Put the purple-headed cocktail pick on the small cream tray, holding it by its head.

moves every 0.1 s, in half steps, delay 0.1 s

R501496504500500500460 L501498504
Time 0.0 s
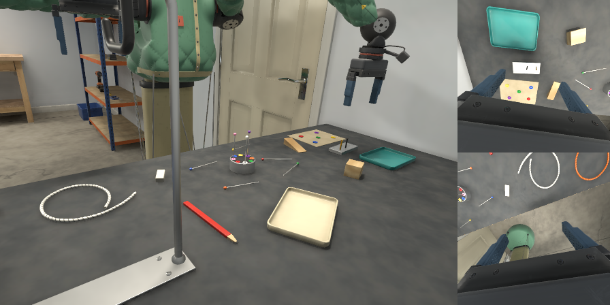C522 R427511419500600500412500452110e309472461 L606540462500600500412500453110e511408501

R509500502500502500460
R519504501502504499460
R541512499506508500460
R567518497512512499460 L501498502
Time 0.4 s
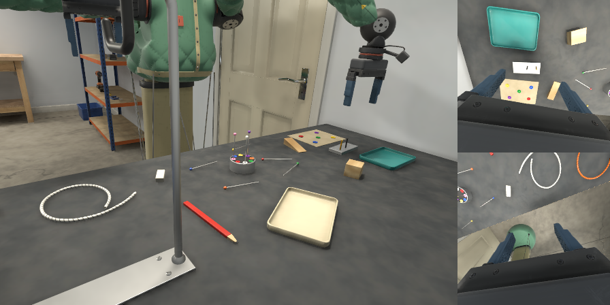C522 R429512419500600501411501454069e310472459 L606540463500600500412500453110e512408501

R588526497515514500469
R598532497516518500500
R600534496518520499500
R601534498520522499500e598526449
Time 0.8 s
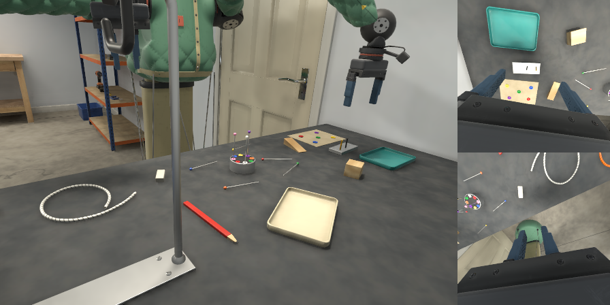C522 R447518418501599513406505465030e325477450 L606540462500600500412500453110e511409501

R601532500520522499500e598530456
R603532500520522499500e601532459
R601536500520524499500
R602538502522526498500
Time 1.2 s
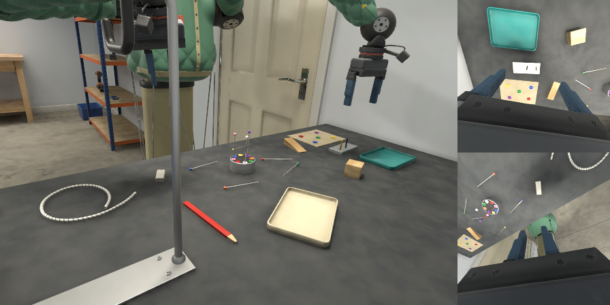C522 R471527417505596529402510484030e348483439 L606540463500600500412500453110e511408501

R600536503524528498500 L501496502
R592536505524528498500
R584532507524528498500
R577530509524528498500
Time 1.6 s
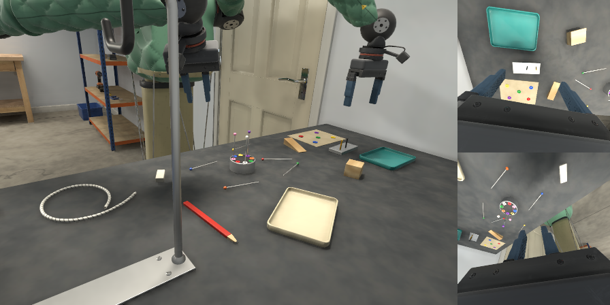C522 R488534417512590542401512503030e361490436 L606540462500600500412500453110e511408501

R570528508524526498500
R565528510525526500500
R557526512525528500500
R550526516524528498500
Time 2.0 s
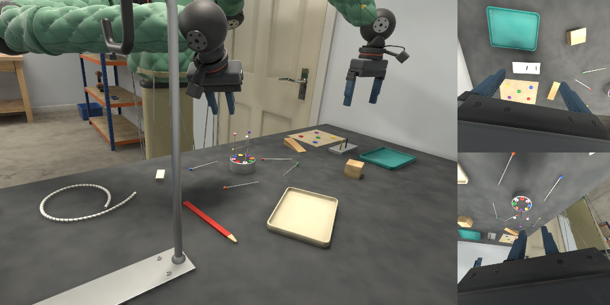C522 R503541418521581555403509524030e372497435 L606540462500600500412500453110e510408501

R541524516524528498500e527538507
R536520518524528498500e524534506
R527514516520524499500
R519512516518520499500
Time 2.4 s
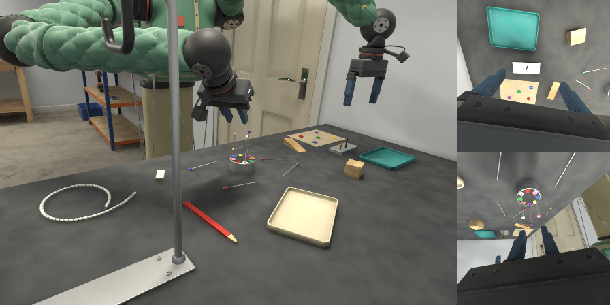C522 R511546421534570563410504544030e375504437 L606540462500600500412500453110e510408501

R512506513512514499500
R504504509508510500500
R502502508
R501498504502502499500
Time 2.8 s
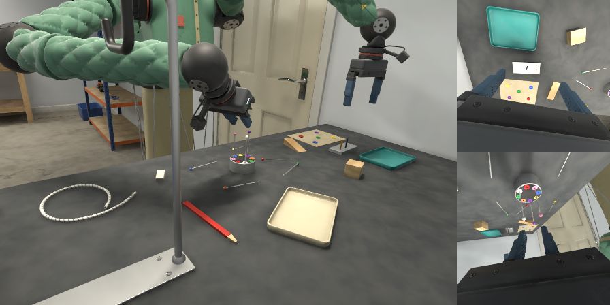C522 R513548423540565565415500552030e375508438 L606540462500600500412500453110e511408501

hold
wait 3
R501496504
R502494506
R502494506
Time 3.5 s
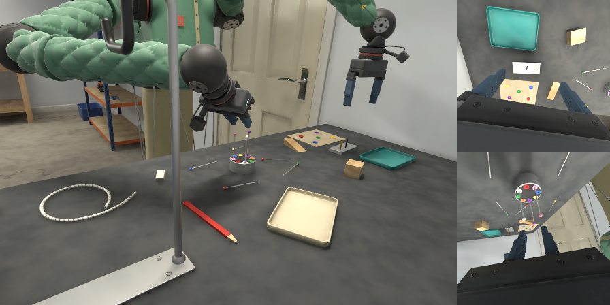C522 R513548423540564565415500552030e374509438 L606540462500600500412500453110e511408501

hold
hold
R505504511
R512514522
R519528534
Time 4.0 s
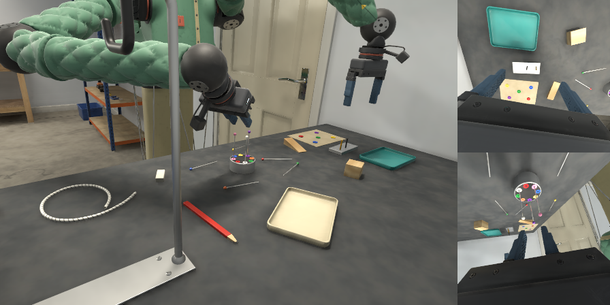C522 R513548424540564565415500552030e374509438 L606540462500600500412500453110e511408501

R526536543
R523536541
R519526534
R512514522
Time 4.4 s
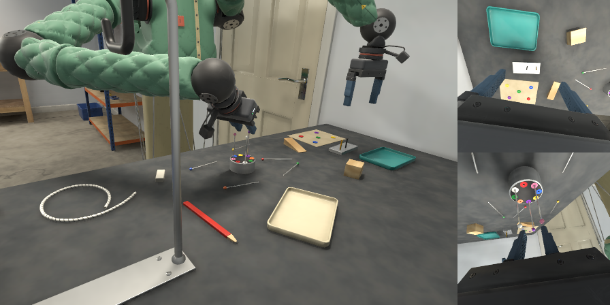C522 R518555431540564565415500552030e377513439 L606540462500600500412500453110e511408501

R507506513
hold
hold
R501496502500502500469
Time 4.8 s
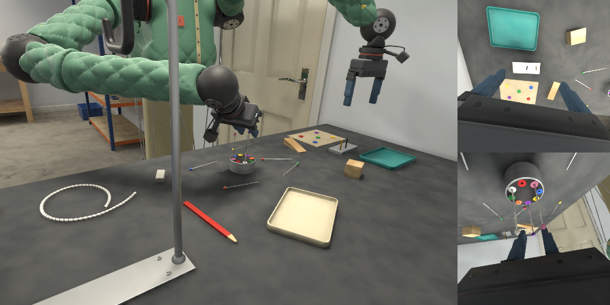C522 R519558434540564565415500552030e378514440 L606540462500600500412500453110e510408501

hold
hold
hold
hold
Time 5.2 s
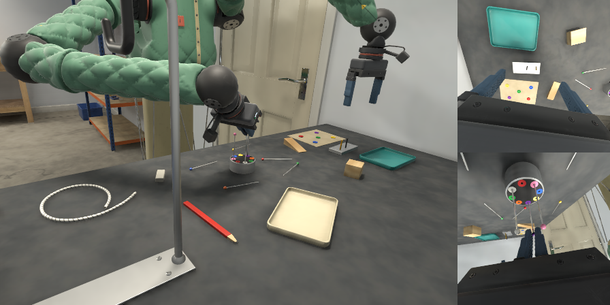C522 R519558433541564565415500553006e377514440 L606540462500600500412500453110e511408501

hold
R501496504
R501490504
R501482502
R501466502
R501456504
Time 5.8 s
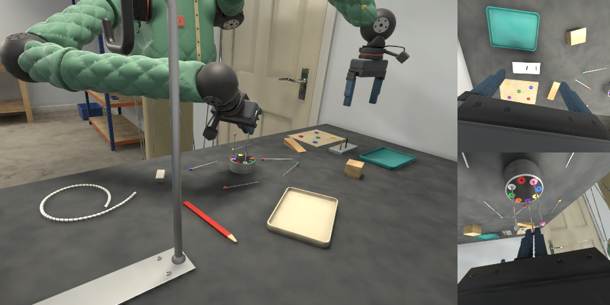C522 R519556433541564565415500553005e377514440 L606540462500600500412500453110e510408501

R501454504
R501464504
R501480502
hold
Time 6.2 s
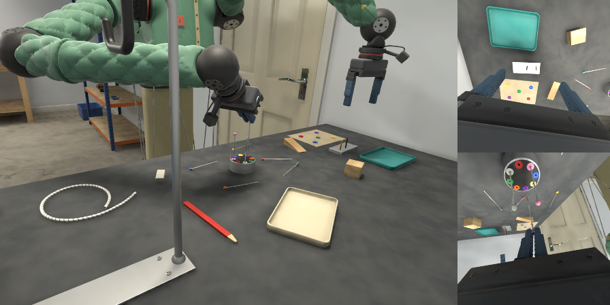C522 R519548434541564565415500553005e377511438 L606540462500600500412500453110e510408501

hold
R501496504
hold
R502494499494498502500
R504492493488496503500
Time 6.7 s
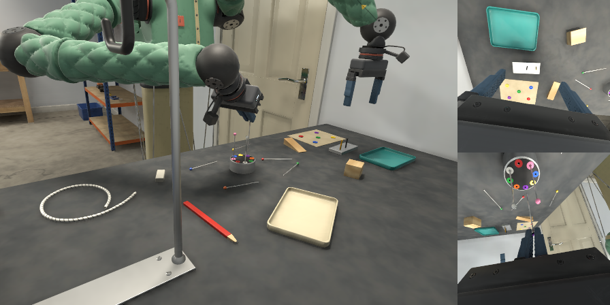C522 R519548433541564565415500553005e377511438 L606540462500600500412500453110e511408501

R512488482481494505500
R518488473473490509500
R523488461466488511500
R525490454463488510500e559452482
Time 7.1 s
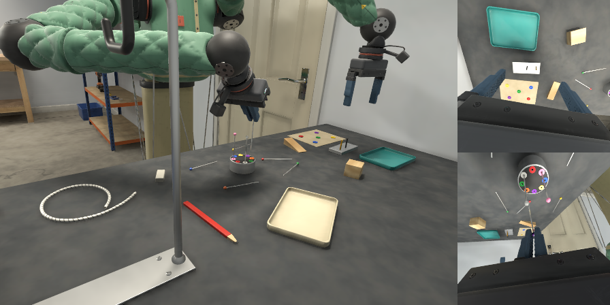C522 R522546429534575557412504547005e381506436 L606540462500600500412500453110e511408501

R529492451461488508500 L501498504
R527496445461488510500
R529500445461488510500
R530506442461488510500
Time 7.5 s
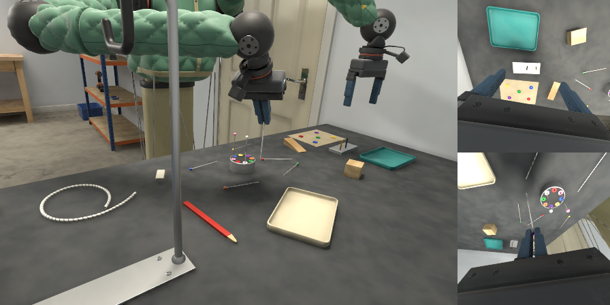C522 R527546417524590537408509538005e391496433 L606540463500600500412500453110e511408501

R532510442461488510500
R532512442461488510500
R501496504500500500500
hold
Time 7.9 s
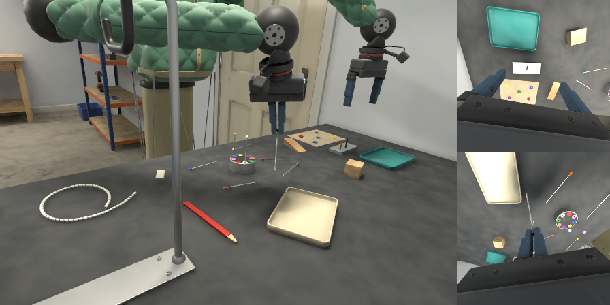C522 R534548406516597516404511527005e402489432 L606540462500600500412500453110e510408501

hold
R500496506 L499496502
hold
R503498503 L503500503
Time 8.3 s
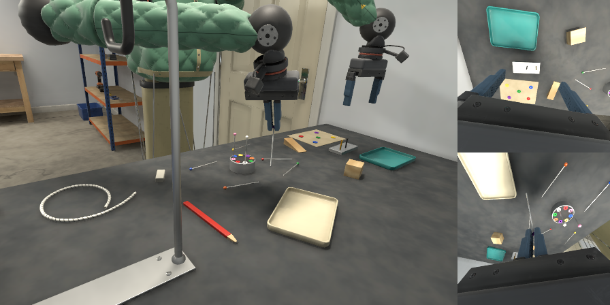C522 R531547410519595523405511531005e399490432 L605540462500600500412500452110e510408501

hold
hold
hold
hold
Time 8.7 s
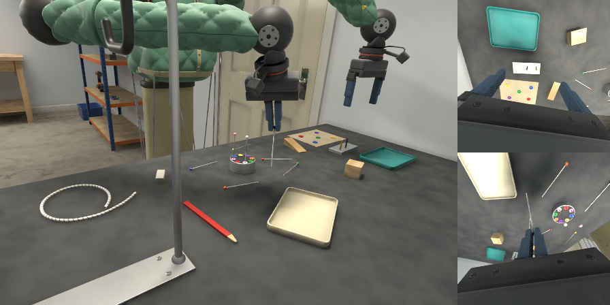C522 R531547410518595523405511531005e399491432 L606540462500600500412500453110e510408501

R501496502 L503498503
R503496497496498501500 L520506497
R510498489490496503500 L537512490
R518500475481494505500 L541516489
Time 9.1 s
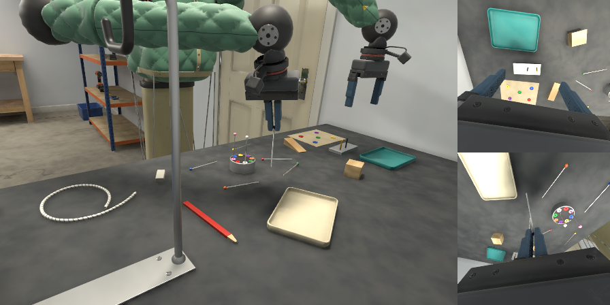C522 R531547409518596522405511530005e399490432 L608541462500600500412500453110e512409501

R523504463473492507500 L533512491
R525508454467490509500 L522506496
R527512452465490509500 L514500496
R525518452463490510500
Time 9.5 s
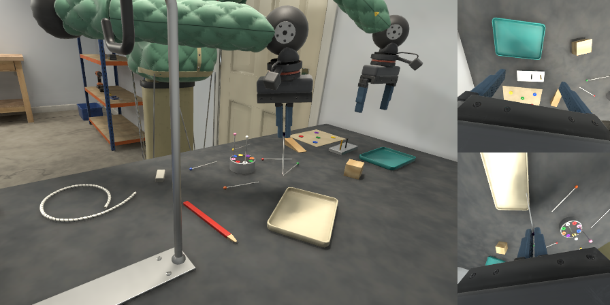C522 R536549400512599505403511522005e406487432 L614544460500600500412500453110e518413499

R525524452461488508500
R524532457463488508500
R525536460463488510500
R520542466463490510500
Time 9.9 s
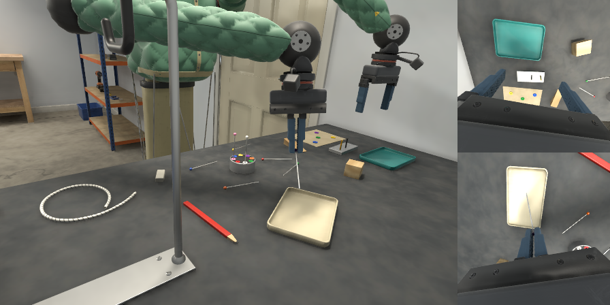C522 R541555390507598480401509511005e414484432 L614544459500600500412500453110e518413499

R519546470463488510500
R514552476463488508500
R510552483465488507500
R506550490469490508500
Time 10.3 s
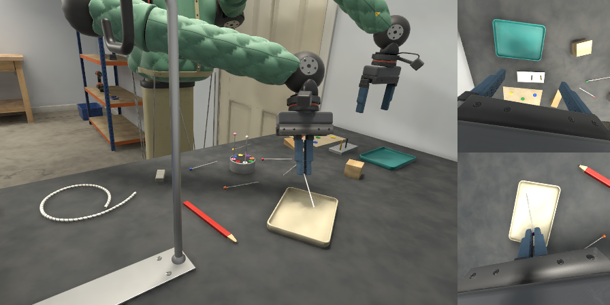C522 R545566384503590456400504501005e421485434 L614544459500600500412500453110e518413499

R503538497475494507500
R504528501483496505500
R501516502490496503500
R499506502496498501500
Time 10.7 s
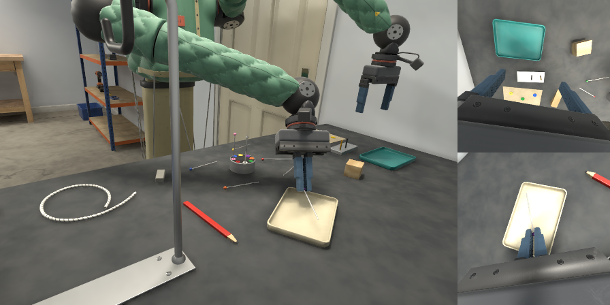C522 R546574382502582443400500497005e425487435 L614544459500600500412500453110e518413499

hold
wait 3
L501496504
R499498502 L500494506
hold
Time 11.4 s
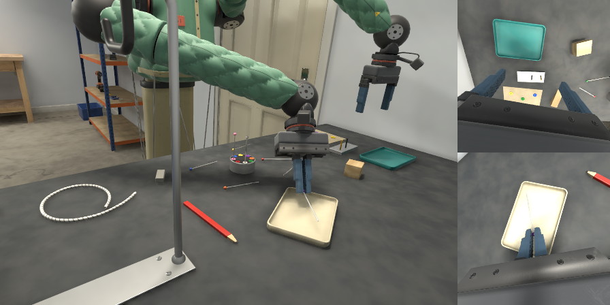C522 R546574382502582442400500496005e425488435 L614544459500600500412500453110e518413499

hold
L501498502
hold
R501500502
R501508502
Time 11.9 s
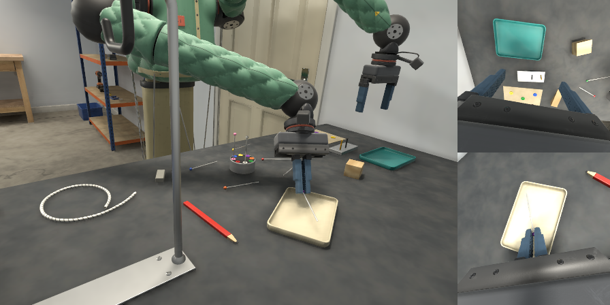C522 R545575382502582442400500496005e425488435 L614544460500600500412500453110e518413499

R501516502
R499518504
R501514504
R501506502
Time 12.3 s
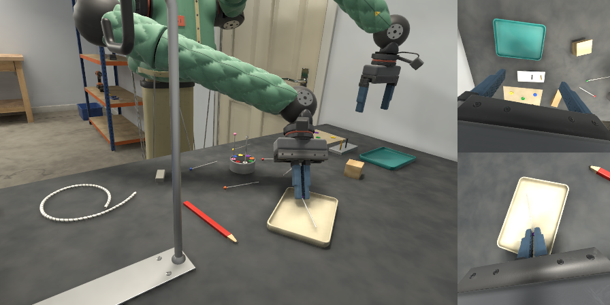C522 R545579382502582442400500496005e426490436 L614544460500600500412500453110e518413499

R501502502498500501517
hold
hold
hold
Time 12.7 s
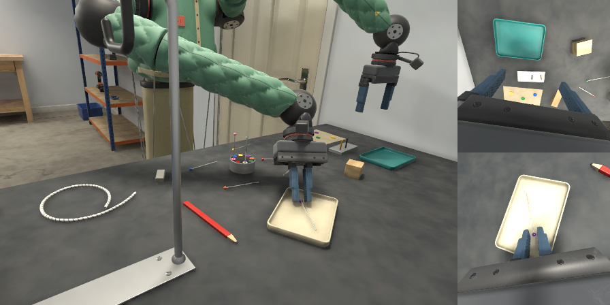C522 R545579382502581442400500496022e426491436 L614544460500600500412500453110e518413499

R501490504
R501480504
R500458506
R499434513
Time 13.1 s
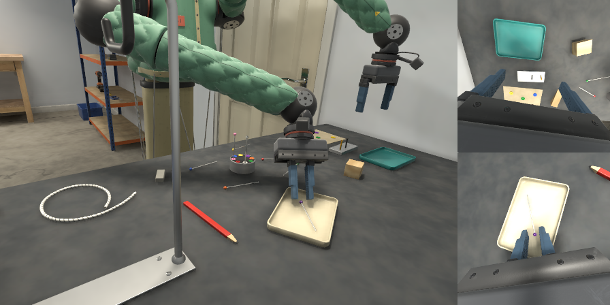C522 R546577382502581442400500496022e426490436 L614544460500600500412500453110e518413499

R498414525
R497406536
R498416540
R500440533
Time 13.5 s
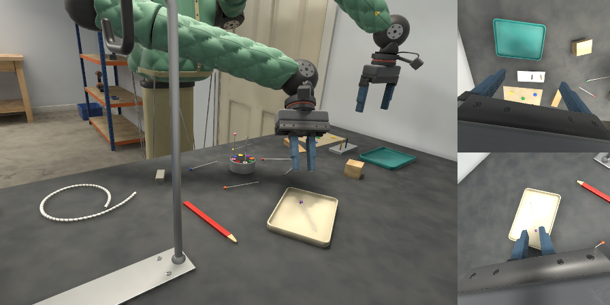C522 R545558388502581441400500496022e422479433 L614544460500600500412500453110e518413499

R499470521
R500484508
R501494504
hold
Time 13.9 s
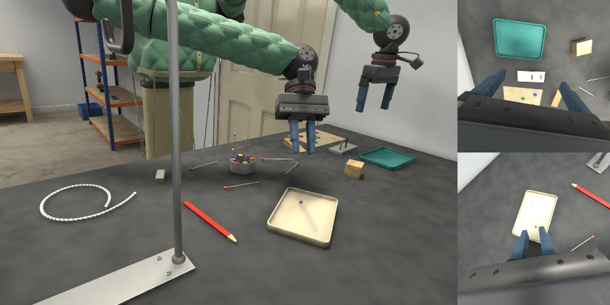C522 R545555391502581442400500496022e421477433 L614544460500600500412500453110e518413499

hold
hold
hold
hold
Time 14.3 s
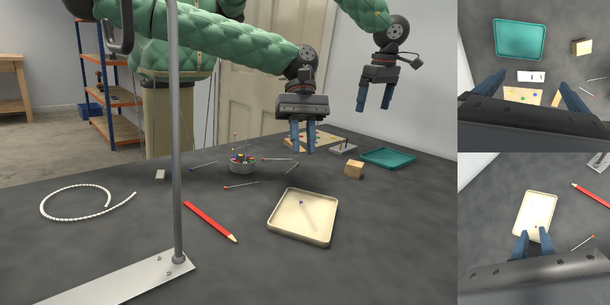C522 R545555391502581442400500496022e421477433 L614544460500600500412500453110e518413499

hold
hold
hold
hold
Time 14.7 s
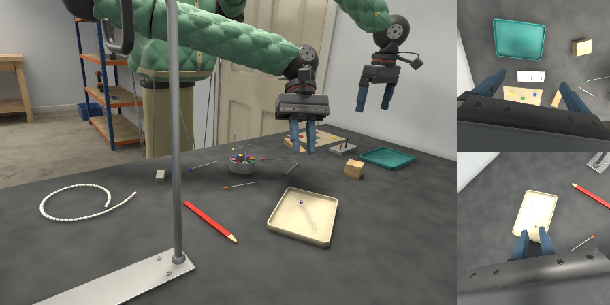C522 R545555391502581442400500496022e421477433 L614544460500600500412500453110e518413499

done
